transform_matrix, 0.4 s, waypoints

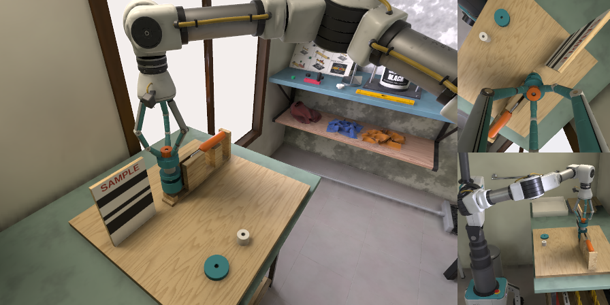R 694 -69 189, 0 0 -100, 98 21 0, 26, tips 0 -20 199, 17 10 199, -16 9 199. Base. Camera 246 249 554, 50 -65 -57, -79 -62 1
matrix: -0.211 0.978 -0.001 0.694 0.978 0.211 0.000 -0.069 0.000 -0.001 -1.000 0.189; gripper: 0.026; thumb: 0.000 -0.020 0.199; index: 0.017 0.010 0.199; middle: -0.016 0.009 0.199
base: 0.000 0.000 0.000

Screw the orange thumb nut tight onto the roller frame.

matrix: 0.704 0.710 -0.001 0.694 0.710 -0.704 0.003 -0.070 0.001 -0.003 -1.000 0.189; gripper: 0.011; thumb: 0.000 -0.008 0.195; index: 0.001 0.001 0.193; middle: -0.001 0.000 0.194
